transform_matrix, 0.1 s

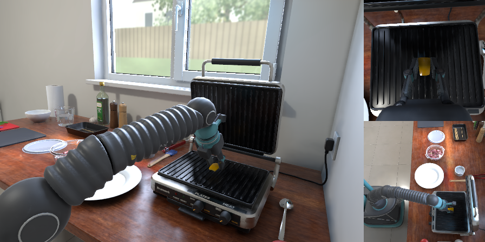R 795 -207 871, 59 -3 -81, -5 -100 0, 29. Camera 165 -421 1170, 85 47 -24, 49 -87 5
matrix: 0.807 -0.048 0.589 0.795 -0.040 -0.999 -0.027 -0.207 0.590 -0.002 -0.808 0.871; gripper: 0.029

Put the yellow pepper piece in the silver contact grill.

matrix: 0.807 -0.048 0.589 0.795 -0.040 -0.999 -0.027 -0.208 0.590 -0.002 -0.808 0.860; gripper: 0.044
